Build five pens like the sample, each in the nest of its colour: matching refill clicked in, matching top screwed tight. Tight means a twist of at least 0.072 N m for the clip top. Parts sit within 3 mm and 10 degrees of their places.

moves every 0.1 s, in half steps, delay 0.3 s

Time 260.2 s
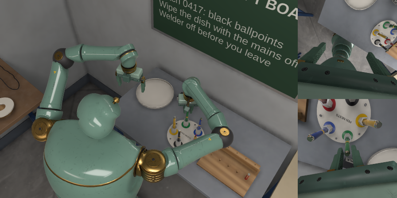C552 R543795453501600500400501504023e567743385 L471745455499600500593501463110e399700462

hold
hold
hold
R500500500500508500500
R500500500500544500500
R498500499500584500500
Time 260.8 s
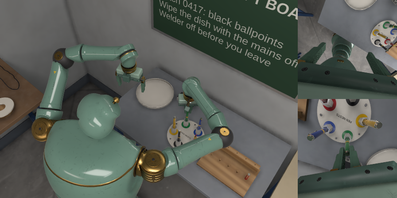C552 R543795453501600500400501503013e567743386 L471745455499600500593501463110e399700462

R498500499500602500500
R498500499500606500500
R500500500500606500500
R498500499500606500500
R498500499500606500500e499472497
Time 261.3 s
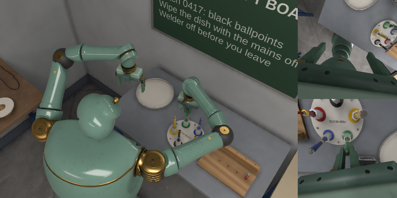C552 R543795453501600499414501552013e567740386 L471745455499600500593501463110e399700462

R498500499500606500500
R500500500500606500500
R500500500500608500500
R500500500500608500500
R498500499501606498500
